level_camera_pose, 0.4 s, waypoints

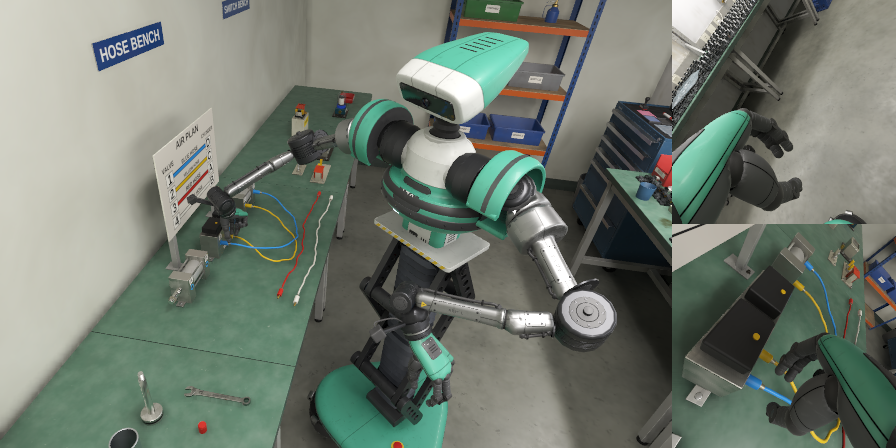R -308 896 1233, 0 100 -7, 18 7 98, 33, tips 15 23 124, 24 71 125, 7 70 125, -10 40 66, -21 39 59. L 244 820 584, 0 100 0, -67 0 74, 32, tips 15 -23 124, 24 -71 125, 6 -71 125, -10 -40 66, -22 -39 59. Base. Camera 992, 4 56 83, 100 -6 0
R423724558500600493518507598033t500500500i500500500m500500500r500500500l500500500 L561705396500600500433500574032t500500500i500500500m500500500r500500500l500500500 B500500500

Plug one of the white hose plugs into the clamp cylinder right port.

R446719544500600495473505596033 Lm500499500l501500500
